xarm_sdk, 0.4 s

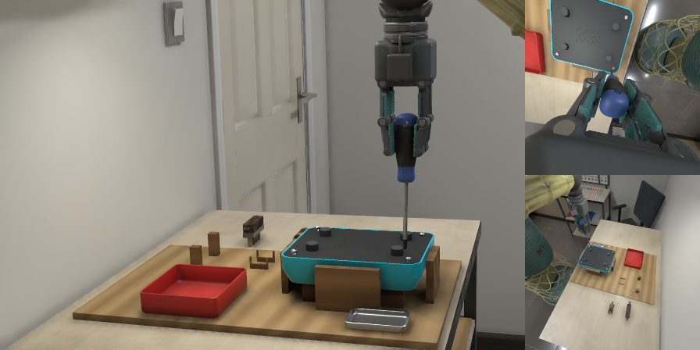R 508 115 1123, 0 1 -100, -99 12 0, 31. Base. Camera 394 1362 1339, 25 -95 -20, -97 -25 -4
arm.set_servo_cartesian([507.9, 115.0, 1122.6, -180.0, 0.4, -96.9])
arm.set_gripper_position(232)
base.move(0.0, 0.0, 0.0)

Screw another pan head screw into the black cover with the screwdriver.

arm.set_servo_cartesian([508.8, 115.2, 1124.7, -179.9, 0.4, -44.8])
arm.set_gripper_position(0)
base.move(0.0, 0.2, 0.0)
